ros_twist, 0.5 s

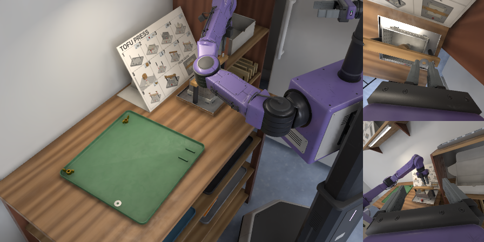R 404 -208 378, 60 80 -7, 78 -60 -18, 94. L 592 105 182, 0 1 -100, 51 -86 -1, 23. Base. Camera -496 880 1055, 63 -34 -70, -47 -88 0

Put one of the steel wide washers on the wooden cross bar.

right_twist: {linear: {x: 0.000, y: 0.000, z: 0.000}, angular: {x: 0.00, y: 0.00, z: 0.00}}
right_gripper: {position: 0.094}
left_twist: {linear: {x: 0.004, y: -0.036, z: -0.014}, angular: {x: 0.00, y: 0.00, z: 0.00}}
left_gripper: {position: 0.019}
cmd_vel: {linear: {x: 0.000, y: 0.000}, angular: {z: 0.000}}
